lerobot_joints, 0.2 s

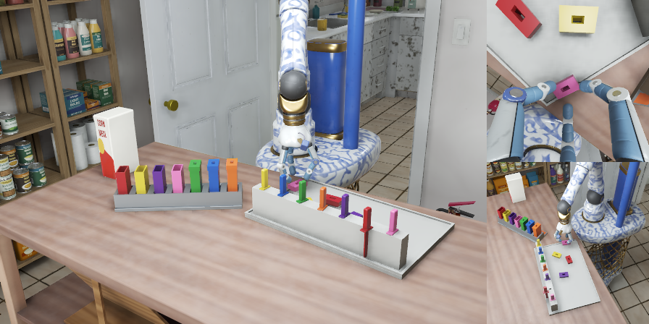R joints -32 5 -2 129 3 45 101, 337 172 1024, 0 4 -100, 30 -95 -3, 42, tips 0 -30 146, 26 14 146, -25 14 146. Torso joints 580. Base. Camera 1478 846 1611, -74 -55 -38, -59 81 -4
{"j1.pos": -32.0, "j2.pos": 4.5, "j3.pos": -1.6, "j4.pos": 129.4, "j5.pos": 2.6, "j6.pos": 45.1, "j7.pos": 101.2, "grip.pos": 30, "thumb_x.pos": 0.0, "thumb_y.pos": -29.5, "thumb_z.pos": 146.2, "index_x.pos": 25.7, "index_y.pos": 14.3, "index_z.pos": 146.3, "middle_x.pos": -24.8, "middle_y.pos": 14.4, "middle_z.pos": 146.1, "t1.pos": 579.8, "forward.pos": 0.0, "left.pos": 0.0, "turn_left.pos": 0.0}

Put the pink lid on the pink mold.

{"j1.pos": -31.7, "j2.pos": 5.4, "j3.pos": -1.7, "j4.pos": 130.1, "j5.pos": 3.2, "j6.pos": 43.1, "j7.pos": 99.9, "grip.pos": 30, "thumb_x.pos": 0.0, "thumb_y.pos": -29.6, "thumb_z.pos": 146.2, "index_x.pos": 25.8, "index_y.pos": 14.3, "index_z.pos": 146.2, "middle_x.pos": -24.3, "middle_y.pos": 13.9, "middle_z.pos": 146.0, "t1.pos": 579.7, "forward.pos": 0.0, "left.pos": 0.0, "turn_left.pos": 0.0}
